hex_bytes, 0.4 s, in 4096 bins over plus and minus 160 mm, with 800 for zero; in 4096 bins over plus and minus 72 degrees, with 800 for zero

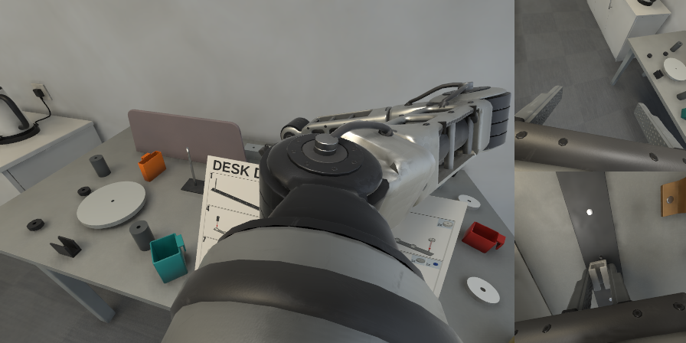R 94 458 466, 0 100 0, 27 0 96, 23. L -481 122 -215, -51 70 51, 71 0 71, 110. Base. Head -75 38. Camera 1248, 0 62 79, 100 0 0

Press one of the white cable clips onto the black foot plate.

83482E8B8800800800E0F800800800800800800000800800800800800
